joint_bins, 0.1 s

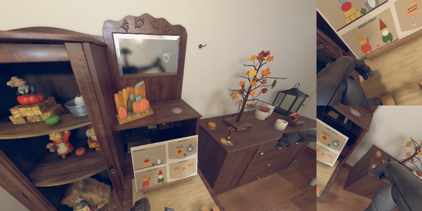R joints 62 105 -33 125 101 -75 20, 312 -399 487, 0 0 -100, 99 14 0, 96, tips 15 -12 123, 21 106 124, 4 106 125, -13 107 122, -28 104 102. L joints -8 10 -44 129 -25 -96 65, 274 61 120, -2 -18 -98, -91 -40 9, 48, tips 15 -15 125, 24 -78 126, 6 -78 125, -10 -40 66, -22 -39 60. Torso joints 378. Base. Camera 81 4 768, 89 6 -44, 7 -100 0

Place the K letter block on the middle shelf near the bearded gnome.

128 128 128 128 128 128 128 255 128 128 128 128 128 128 128 128 128 128 128 128 128 128 128 127 128 118 122 115 128 129 127 128 128 128 128 128 128 128 128 128 128 128 128 128 128 128 128 128 128 128
